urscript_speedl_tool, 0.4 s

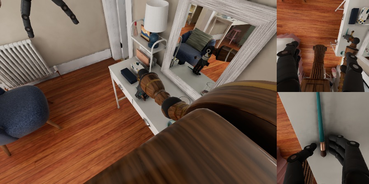R 34 801 610, 1 100 0, 88 -1 47, 34, tips 0 -26 144, 23 25 146, 0 25 146, -23 25 146. L -297 198 465, 0 100 0, 84 0 54, 126, tips 0 76 145, 23 -74 147, 0 -74 147, -23 -74 147. Camera 818, 0 78 63, 100 0 0

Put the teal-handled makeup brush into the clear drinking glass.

speedl(in_tool([-0.003, 0.001, 0.002, 0.00, 0.00, 0.00]), a=5) # right
rq_move(204) # right
set_thumb([0.000, 0.009, 0.000]) # right
set_index([0.000, -0.011, 0.000]) # right
set_middle([0.000, -0.012, 0.000]) # right
set_ring([0.000, -0.012, 0.000]) # right
speedl(in_tool([0.000, 0.000, 0.000, 0.00, 0.00, 0.00]), a=5) # left
rq_move(0) # left
set_thumb([0.000, 0.000, 0.000]) # left
set_index([0.000, 0.000, 0.000]) # left
set_middle([0.000, 0.000, 0.000]) # left
set_ring([0.000, 0.000, 0.000]) # left
